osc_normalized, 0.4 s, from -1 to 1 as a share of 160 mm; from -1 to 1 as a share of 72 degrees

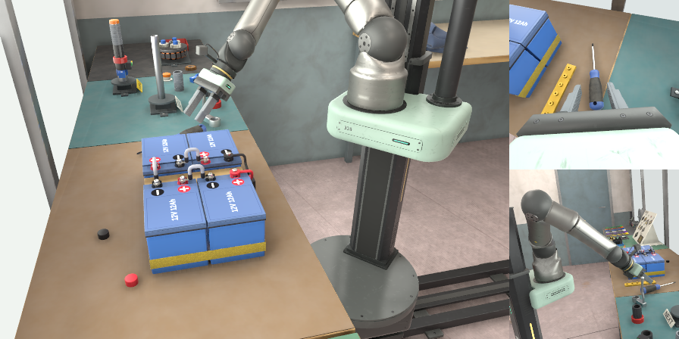R 330 -382 850, 67 -21 -71, -30 -95 0, 48. Camera 1133 392 1312, -70 -51 -50, -58 81 -1

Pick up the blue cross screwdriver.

[-0.002, -0.002, -0.067, 0.000, 0.000, 0.000, 0.12]
